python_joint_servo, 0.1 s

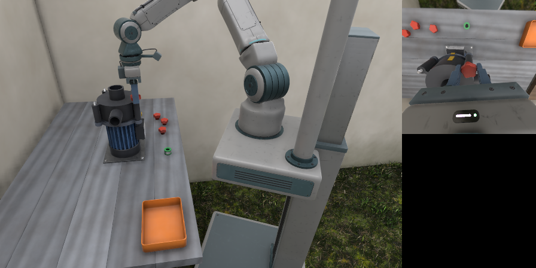R joints 46 42 74 114 -46 62 -163, 496 59 1021, 0 0 -100, -53 84 0, 36. Torso joints 561. Base. Camera 30 814 1401, 24 -82 -52, -96 -29 2
arm.servo_j([0.811, 0.726, 1.288, 1.995, -0.811, 1.076, -2.852])
arm.gripper.move(0.036)
torso.move(0.561)
base.move(0.000, 0.000, 0.000)

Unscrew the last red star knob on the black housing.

arm.gripper.move(0.047)
